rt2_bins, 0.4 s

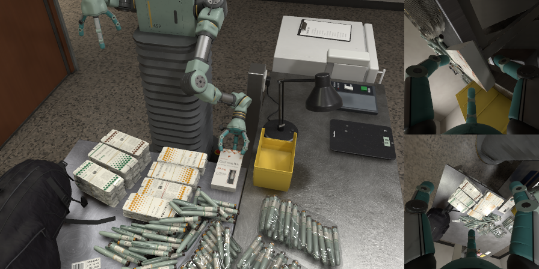R 429 -141 1329, 0 0 -100, 0 100 0, 142, tips 0 -82 147, 71 41 147, -71 41 147. L 434 383 820, 87 0 -50, -50 0 -87, 92, tips 0 54 147, 47 -27 147, -47 -27 147. Camera 1561 576 1995, -70 -21 -68, -25 97 -3

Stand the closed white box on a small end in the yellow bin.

0 128 128 128 128 128 128 0 128 128 128 128 128 128 128 128 128 155 129 126 128 128 128 95 128 126 128 126 129 128 130 130 128
